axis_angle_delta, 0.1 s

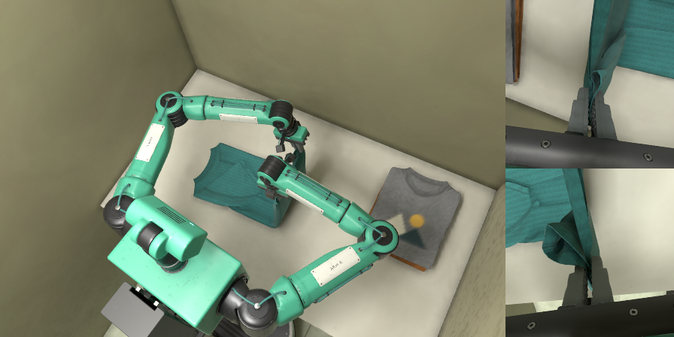R 441 -39 277, 0 0 -100, 18 -98 0, 6. L 634 1 278, 5 -25 -97, -17 95 -26, 5. Base. Camera 6 -495 1792, 28 35 -89, 58 -80 -13

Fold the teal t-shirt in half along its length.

right position: -0.5 2.5 1.6; rotation: 0.85 0.53 0.00 0.1; gripper: 0.7
left position: -0.4 2.4 1.6; rotation: -0.09 0.98 -0.18 0.1; gripper: 0.0
